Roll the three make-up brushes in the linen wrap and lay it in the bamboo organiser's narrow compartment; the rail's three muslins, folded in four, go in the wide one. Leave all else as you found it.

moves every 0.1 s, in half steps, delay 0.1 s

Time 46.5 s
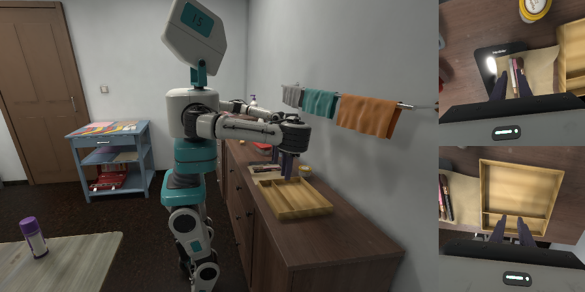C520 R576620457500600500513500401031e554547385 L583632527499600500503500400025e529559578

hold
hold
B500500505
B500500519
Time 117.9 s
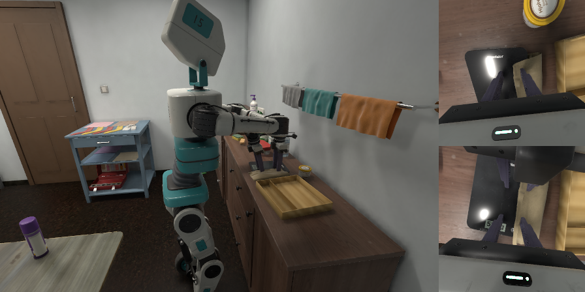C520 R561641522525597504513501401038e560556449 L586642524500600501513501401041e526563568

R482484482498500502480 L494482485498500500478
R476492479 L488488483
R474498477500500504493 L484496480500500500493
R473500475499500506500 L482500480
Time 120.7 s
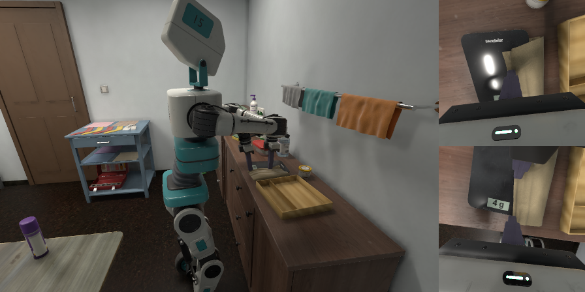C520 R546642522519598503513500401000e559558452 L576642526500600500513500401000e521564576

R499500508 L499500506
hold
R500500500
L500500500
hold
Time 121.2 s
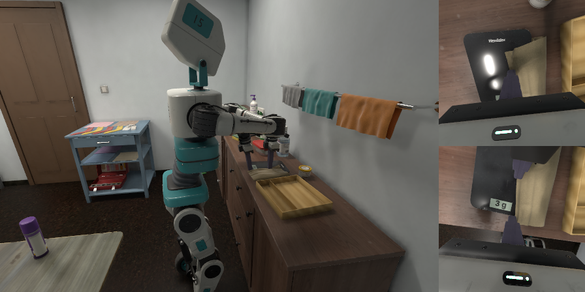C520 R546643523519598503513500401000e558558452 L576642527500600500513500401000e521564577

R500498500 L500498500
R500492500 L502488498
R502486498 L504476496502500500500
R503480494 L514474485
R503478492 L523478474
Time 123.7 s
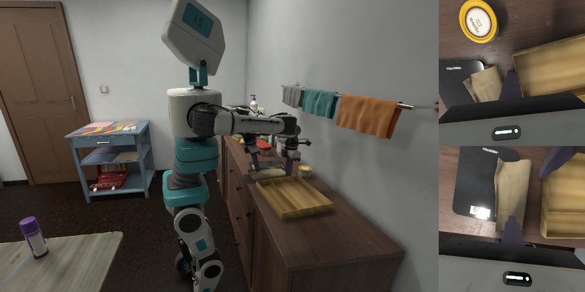C520 R554638508526597503512500401000e564554438 L593643494500600501513501401000e533563537

L502500482
L504500482
L504500486
L501500492
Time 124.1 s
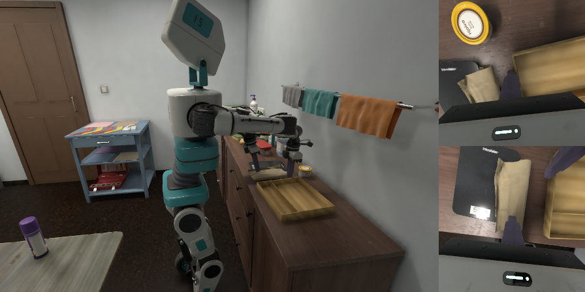C520 R554638508526597503512500401000e564554438 L594643490500600501513501401000e533563532

L500500496
hold
hold
R500502498 L497494508
R502502496 L494488515
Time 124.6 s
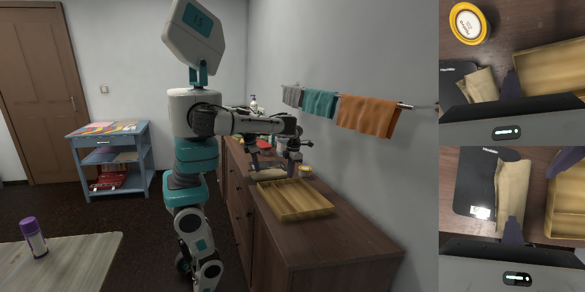C520 R554638508526597503512500401000e564554438 L594643490500600501513501401000e534563533

R504502496 L491488523
R505504494 L487490527
R505504494 L485492530
R503504494 L483494530
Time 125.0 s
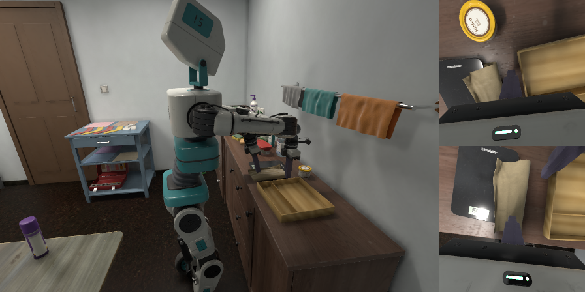C520 R555639507526597503512500401000e564554437 L591640495500600501513501401000e533562543

R503506494 L481496528
R502506496 L479498528
R502506498 L479500528
R502508498 L479500528
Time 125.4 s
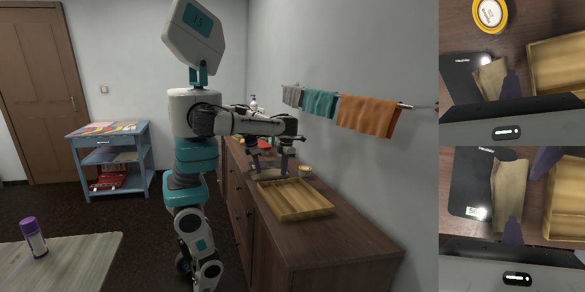C520 R556640506526597503512500401000e565555436 L587639501500600501513501401000e532562552

R502508498 L479500526
R502506498 L477504526
R502506498 L479514522
R502508498 L486520517
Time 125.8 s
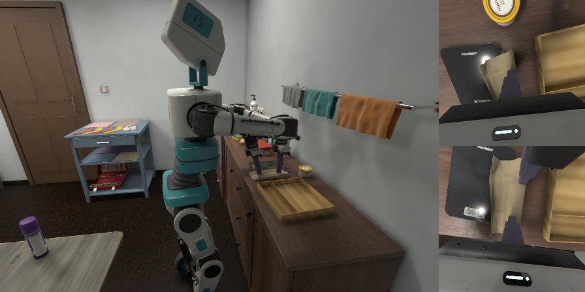C520 R556641506526597503512500401000e565555436 L582640507500600501513501401000e529563560

R502506500 L493518507
L498514502
R500502500 L498508500
hold
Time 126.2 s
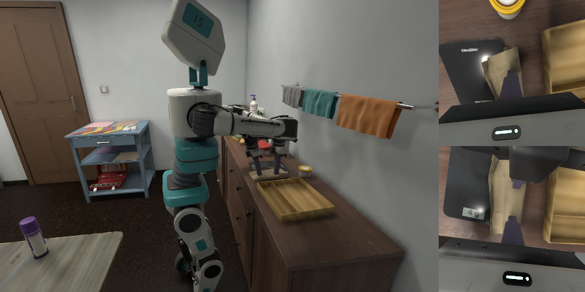C520 R557642506526597503512500401000e564556436 L581644509500600501513501401000e528565561

hold
hold
hold
hold
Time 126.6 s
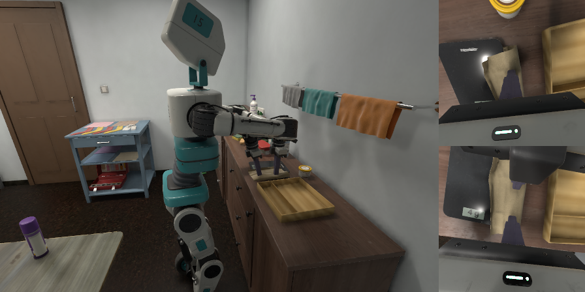C520 R557642506526597503512500401000e564556436 L581644509500600501513501401000e528565561

R500502496 L500502496
R501502492 L501502492
R501502488 L501502488
R502502486 L504502486
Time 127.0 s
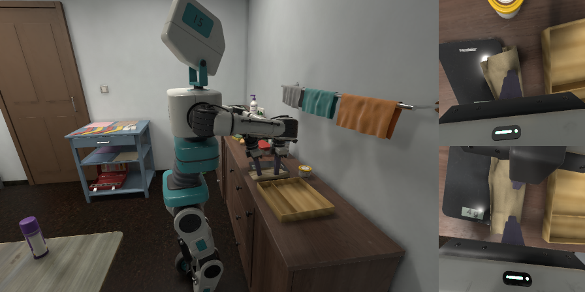C520 R557643504526597503512500401000e565556434 L581644508500600501513501401000e529565560

R504502486 L502504486
R504502486 L502504486
R502502486 L502504486
R502502486 L502502486
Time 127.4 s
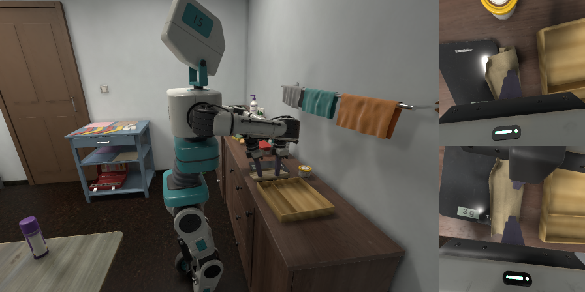C520 R557643501526597504512500401000e565555432 L581644505500600501513501401000e530565557

R504502486 L502502486
R504502486 L502502486
R502500486 L504502486
R502498486 L504502484
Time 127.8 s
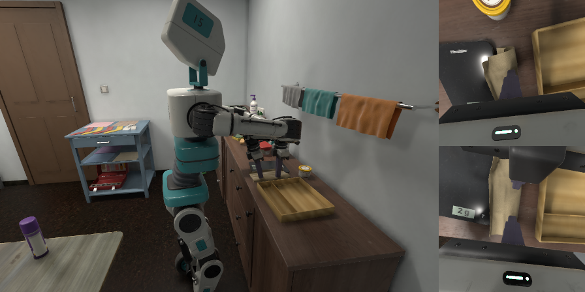C520 R557643498526597503512500401000e566555429 L582644502500600501513501401000e530565554

R504500486 L502502484
R502500486 L501502488
R501500490 L501500490
R501500494 L501500492
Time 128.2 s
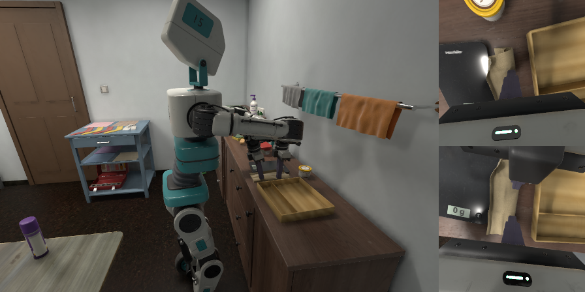C520 R558643495526597503512500401000e566555426 L582644499500600501513501401000e531565551

hold
hold
hold
hold
hold
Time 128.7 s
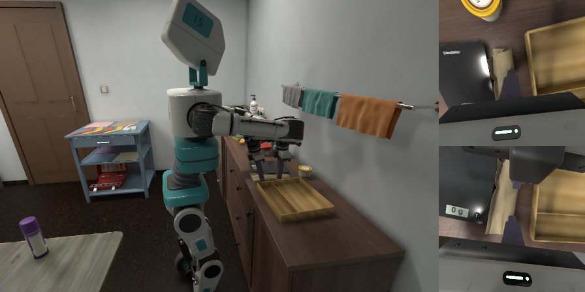C520 R558643495526597503512500401000e566555426 L582644498500600501513501401000e531565551

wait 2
R500494500 L502494500
R500488502 L504488502
R499486508 L501484506
R498488514 L499486512
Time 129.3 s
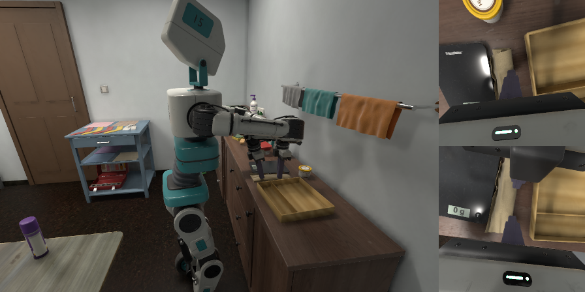C520 R558641495526597503512500401000e566553426 L583642498500600501513501401000e531564552

R498490518 L498492518
R498494522 L498496520
R498500522 L498498522
R496504522 L498502522
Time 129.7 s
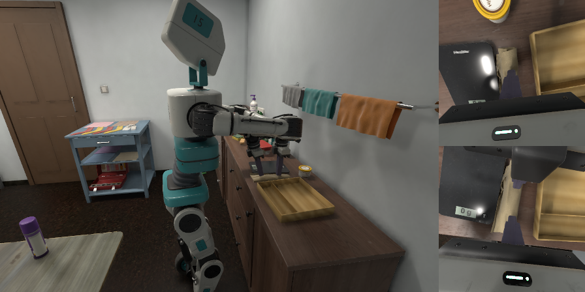C520 R557639500526597503512500401000e566553430 L582641503500600501513501401000e530563556

R498510518 L498510518
R498514514 L497516510
R499514506 L500514504
R500510500 L500510502
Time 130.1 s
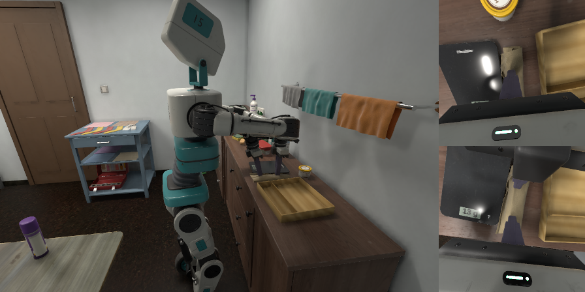C520 R557642503526597503512500401000e565555433 L582643505500600501513501401000e530565558

R500504496 L500506496
R501502492 L501502492
R503502488 L501500488
R504502486 L502502486
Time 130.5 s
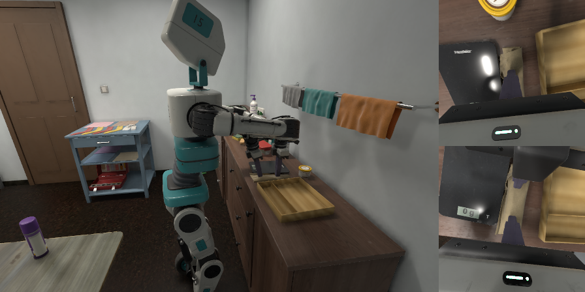C520 R557643501526597503512500401000e565555432 L582644504500600501513501401000e530565556

R504502486 L502502486
R502502486 L501502488
R502502486 L502502486
R502500486 L502502486
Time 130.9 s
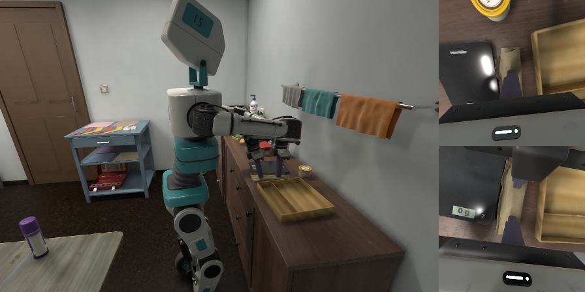C520 R557643498526597503512500401000e566555429 L582644501500600501513501401000e531565554

R502500486 L504500486
R501500488 L504500486
R501500490 L501500488
R501500494 L501500494
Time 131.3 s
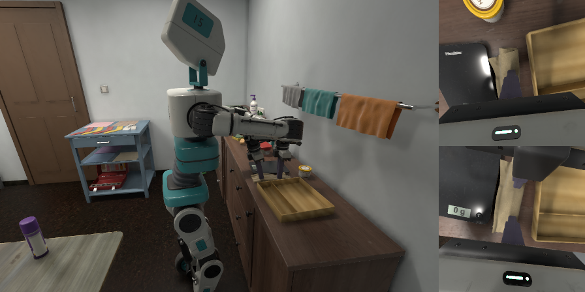C520 R558643495526597503512500401000e566555426 L583644498500600501513501401000e531565551

R500500498
hold
hold
R500494500 L500494500
R500486500500500500518 L498486500500500500515
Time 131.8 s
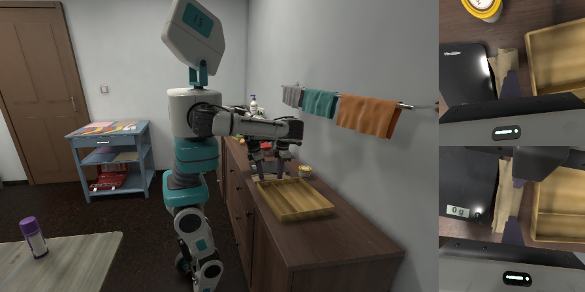C520 R558642495526597503512500401000e566554426 L583644498500600501513501401000e531565551

R496482502 L496482502500500502500
R490482503498498502540 L492482503500500504540
R485486506498498504540 L488484503499500506540
R483490510499500506540 L483488504499500508540
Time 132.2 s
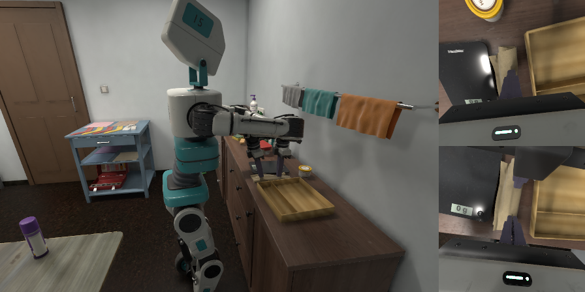C520 R556639496524597503513499401025e566552427 L581640498497600500513501401018e531563552

R481496510499502506540 L481494506499500510540
R479500510499500506531 L481500506499500510530
R485504508499500506500 L483504504499500508500
R489504505 L488504503
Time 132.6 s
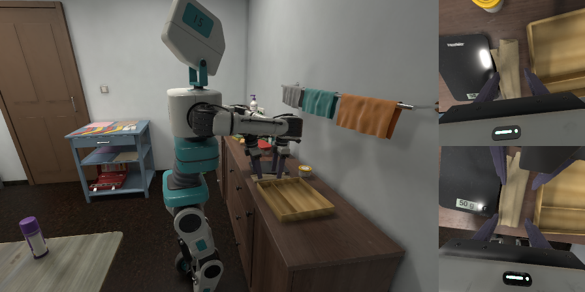C520 R552638498520598502513500401074e566553429 L577639500490600499513501401069e531563553

R494506501500500502500 L494506501500500502500
R498508500 L498508500
R502508500 L500508500
R502506500 L502506500
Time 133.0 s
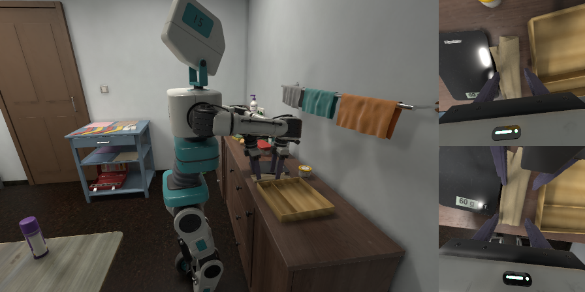C520 R551640498519598502513500401074e566554430 L576641500490599499513501401069e531564553

hold
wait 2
R498502500 L500502502
R498506502 L500506502
R498510502 L500508502
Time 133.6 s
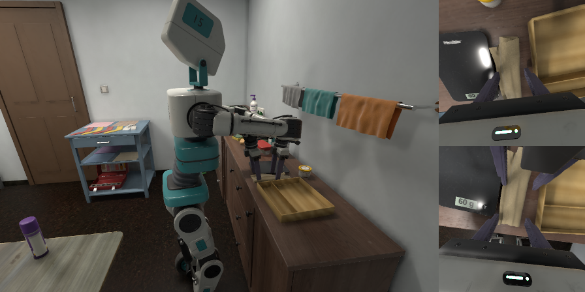C520 R551640498519598502513500401074e566555430 L576641500490599499513501401069e531565553

R498510502 L500508502
R500510500 L500510502
R500510500 L500510502
R500512500 L500510500
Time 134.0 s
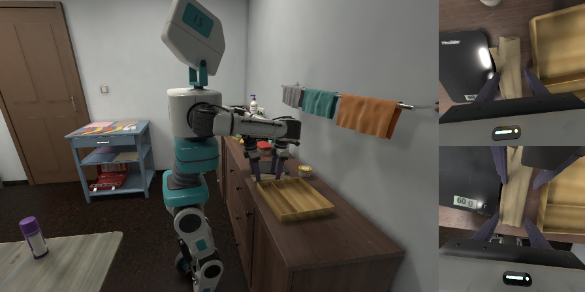C520 R551643499519598502513500401074e565556430 L576644500490599499513501401069e530566553

R500512500 L498510500
R500512500 L498510500
R500510500 L500510500
R500508500 L500508500
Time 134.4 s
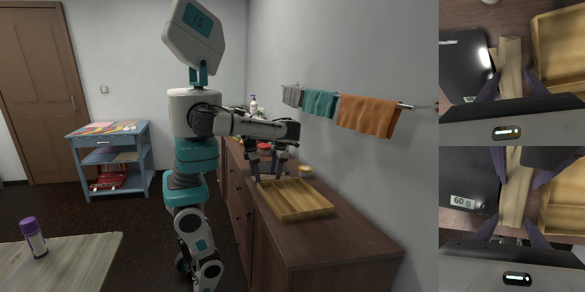C520 R551645499519598502513500401074e565557431 L576646500490599499513501401069e530567553

R500506500 L500506500
R500504500
hold
hold
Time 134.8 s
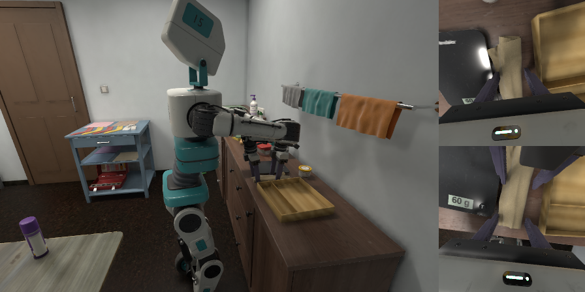C520 R551647498519598502513500401074e565558431 L576647500490599499513501401069e530567553

R500500500500500500496 L500500500500500500496
hold
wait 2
R500500500500500500495 L500500498500500500496
hold
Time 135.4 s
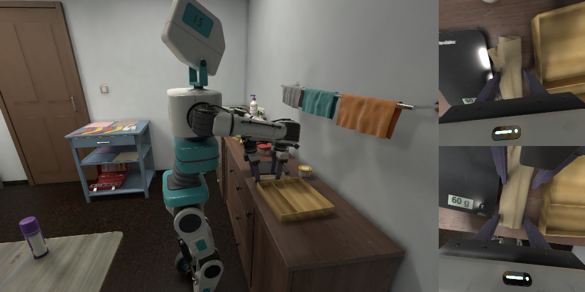C520 R551647498519598502513500401065e565558431 L576647500490599499513501401061e530567552

R500500498500500500496 L500500498500500500496
R502500496 L500500498
R502500496500500500496 L500500496500500500496
R502500496500500500495 L500500496
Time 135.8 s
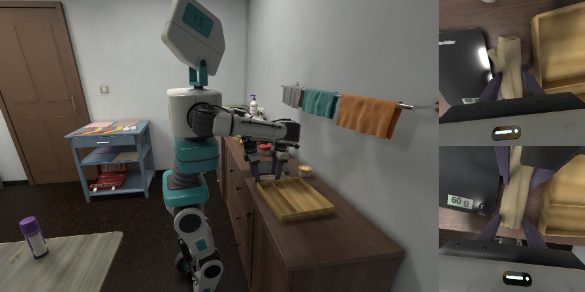C520 R551647498519598502513500401057e565558430 L576647500490599499513501401053e530567552

R503500494500500500496 L500500496500500500496
L500500496
R500500496500500500496 L500500496500500500496
R500500496 L500500496
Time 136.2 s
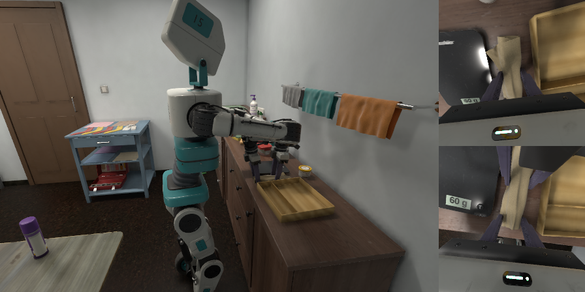C520 R551647497519598502513500401049e565558429 L576647499489599499513501401046e531567551

R503500494500500500496 L500500496500500500496
hold
R502500496500500500497 L500502498
L500502498
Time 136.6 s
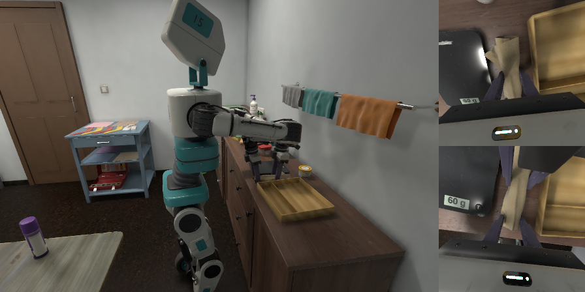C520 R552647496519598502513500401042e566557428 L576647498489599500513501401043e531567551

R500500498 L500500496
R500500498
hold
hold
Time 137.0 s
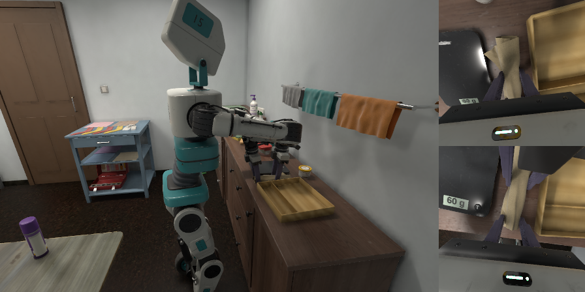C520 R552647496519598502513500401042e566557428 L576647498489599500513501401043e531567550

R500498502500500500509 L500502500
R500496504500500500516 L500502500500500500496
R499496506
R499496506500500500518
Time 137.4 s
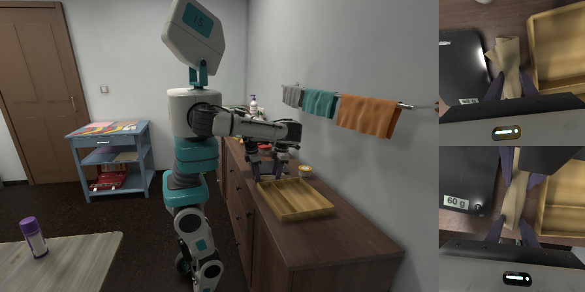C520 R552646496519598502513500401044e566557428 L576647498489599500513501401043e531567550

R500490504 L500502500498498500505
R500480504500500500505 L500502500498498500505
R498472504 L500500502500500500500
R496468502
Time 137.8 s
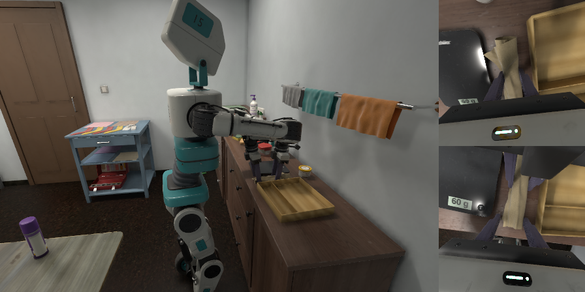C520 R552643497519598502513500401065e566555429 L576647498489599499513500401041e531567550

R494466499500500496500
R490468497501500494500
R487470494501500494500
R485474492501500492500
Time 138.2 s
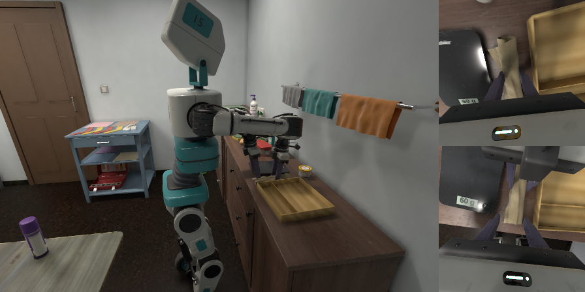C520 R550635497522597503513500401065e566551429 L576647498489599499513500401041e531567550

R487482492
R491488495500500496500
R496494496
hold
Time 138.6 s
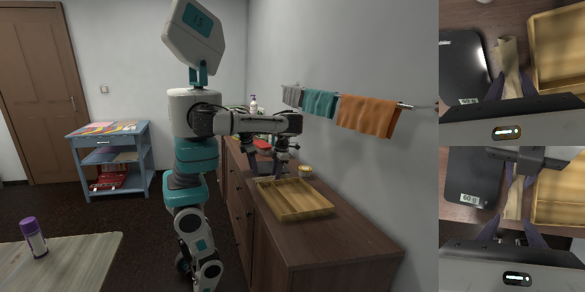C520 R547632495526596503513500401065e566549430 L576647498489599499513500401041e531567550

R500500500
hold
hold
hold
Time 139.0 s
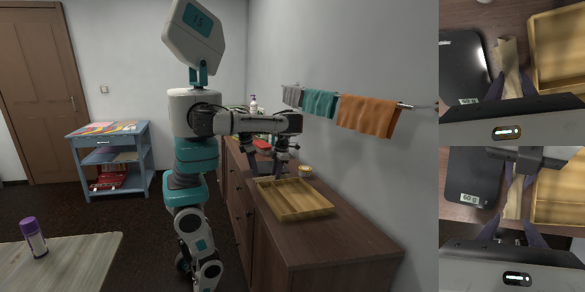C520 R547632495526596503513500401065e566549430 L576647498489599499513500401041e531567551

hold
hold
hold
hold
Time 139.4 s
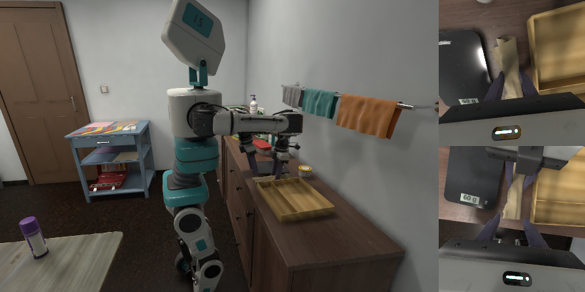C520 R547632495526596503513500401065e566549430 L576647498489599499513500401041e531567551

hold
hold
hold
hold
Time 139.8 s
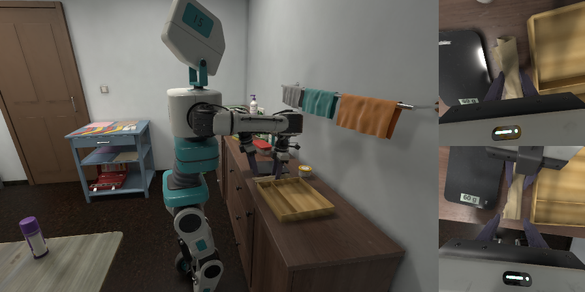C520 R547632495526596503513500401065e566549430 L576647498489599499513500401041e531567551

hold
hold
hold
hold
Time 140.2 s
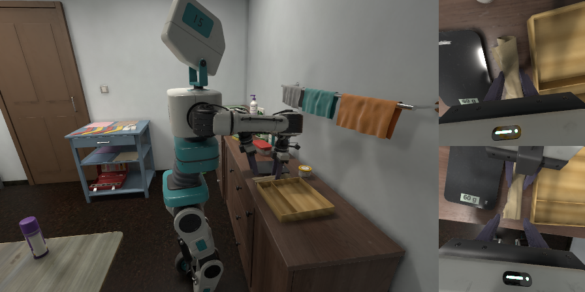C520 R547632495526596503513500401065e566549430 L576647498489599499513500401041e531567550

hold
hold
hold
hold
